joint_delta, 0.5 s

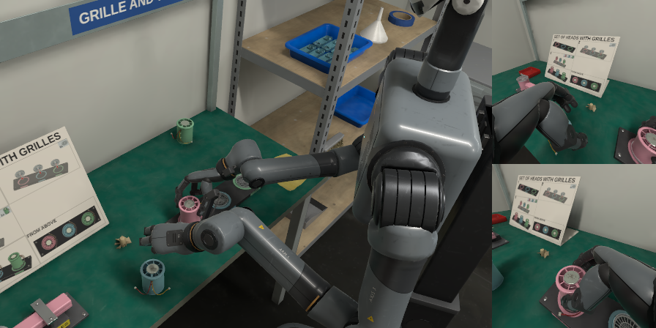R joints -3 14 -32 100 1 -45 59, 528 -56 76, 10 52 -85, 98 -21 -1, 47, tips 17 15 124, 26 78 125, 6 78 124, -14 42 56. L joints -10 15 -25 117 -3 -54 66, 519 129 156, 24 -52 -82, -91 -42 0, 54, tips 17 -12 123, 27 -82 124, 6 -81 125, -13 -40 66. Torso joints 792. Camera 221 815 1042, 14 -75 -65, -96 -27 10

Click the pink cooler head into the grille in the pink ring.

R490515509482554563488485t504537489i498481496m500482495r500500500 L503500501497502500500499t500500500i500500500m500500500r500500499
